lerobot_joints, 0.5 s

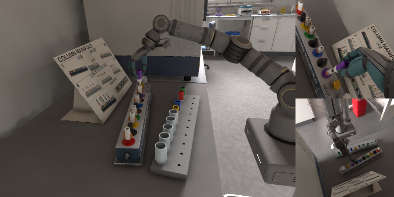R joints -137 -63 -93 47 -52 72 -25, 633 -69 158, 0 0 -100, 86 51 0, 13, tips 12 26 105, 20 52 106, 6 52 105. Torso joints 459. Base. Camera 431 689 431, 19 -87 -44, -98 -20 -4
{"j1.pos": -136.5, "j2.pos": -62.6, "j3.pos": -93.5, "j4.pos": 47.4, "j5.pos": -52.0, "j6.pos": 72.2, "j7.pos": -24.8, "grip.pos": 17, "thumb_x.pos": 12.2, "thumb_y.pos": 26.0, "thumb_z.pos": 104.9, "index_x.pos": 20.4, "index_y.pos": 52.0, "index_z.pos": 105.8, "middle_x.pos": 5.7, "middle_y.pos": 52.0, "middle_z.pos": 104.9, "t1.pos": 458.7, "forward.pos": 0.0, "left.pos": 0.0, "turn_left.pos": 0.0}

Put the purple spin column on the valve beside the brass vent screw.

{"j1.pos": -134.7, "j2.pos": -63.8, "j3.pos": -93.2, "j4.pos": 50.4, "j5.pos": -51.6, "j6.pos": 70.1, "j7.pos": -24.2, "grip.pos": 1, "thumb_x.pos": 15.2, "thumb_y.pos": 40.0, "thumb_z.pos": 100.9, "index_x.pos": 18.8, "index_y.pos": 43.7, "index_z.pos": 103.3, "middle_x.pos": 5.3, "middle_y.pos": 47.9, "middle_z.pos": 103.5, "t1.pos": 458.7, "forward.pos": 0.1, "left.pos": 0.1, "turn_left.pos": 0.0}
